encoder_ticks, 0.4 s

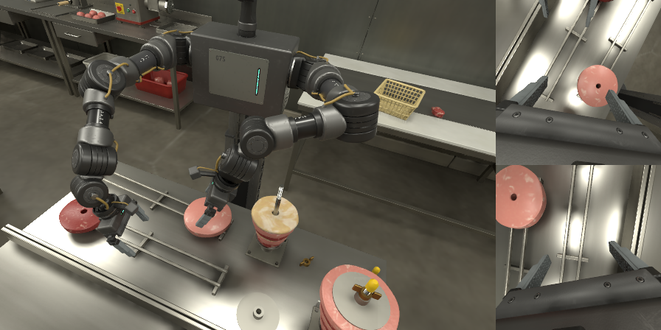R joints 95 8 -132 52 -40 47 -132, 654 -119 118, -13 38 -92, 97 24 -4, 110. L joints 102 23 -107 95 -52 14 -91, 561 60 222, 4 -42 -91, -98 -19 5, 110. Torso joints 855. Base. Camera 1033 274 841, -73 -16 -66, -29 95 9
3124,2143,545,2645,1598,2580,551,110,3207,2305,833,3131,1460,2212,1011,110,855,0,0,2048

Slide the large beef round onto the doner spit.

3096,2162,502,2575,1637,2635,505,110,3110,2174,804,2942,1520,2170,965,110,855,0,0,2048
